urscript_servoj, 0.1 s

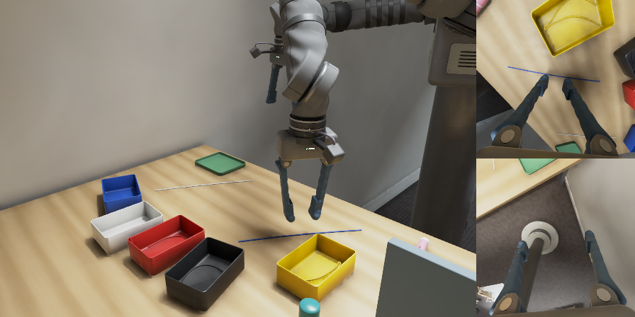R joints 83 -3 -85 81 120 -116 68, 473 135 944, 0 0 -100, 80 -60 0, 124. L joints 115 12 127 117 -84 -50 18, 290 559 856, 1 0 -100, 84 54 0, 32. Camera 130 1172 1233, 40 -83 -39, -91 -42 -2
servoj([1.4426, -0.0538, -1.4783, 1.4066, 2.1001, -2.0205, 1.1938]) # right
rq_move(0) # right
servoj([2.0037, 0.2139, 2.2149, 2.0440, -1.4612, -0.8740, 0.3136]) # left
rq_move(189) # left

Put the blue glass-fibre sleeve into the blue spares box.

servoj([1.9399, 0.2427, 2.2706, 2.0123, -1.3988, -0.8356, 0.2636]) # left
